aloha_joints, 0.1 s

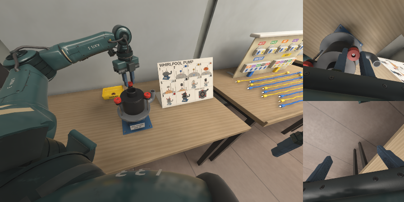R joints -27 133 25 119 -60 65 -138, 383 -279 206, 0 0 -100, 0 100 0, 110. L joints 102 66 -89 98 -83 102 107, 449 358 233, 0 1 -100, 96 -28 0, 29. Torso joints 331. Base. Head 29 41. Camera 103 40 507, 66 36 -66, 48 -88 0
[1.787, 1.144, -1.549, 1.717, -1.455, 1.775, 1.872, 0.26, -0.479, 2.313, 0.438, 2.081, -1.047, 1.142, -2.407, 1.00, 0.331, 0.000, 0.000, 0.000, 0.498, 0.720]

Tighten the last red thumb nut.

[1.764, 1.143, -1.519, 1.713, -1.460, 1.785, 1.362, 0.15, -0.480, 2.313, 0.437, 2.081, -1.047, 1.142, -2.407, 1.00, 0.331, 0.000, 0.000, 0.000, 0.498, 0.720]
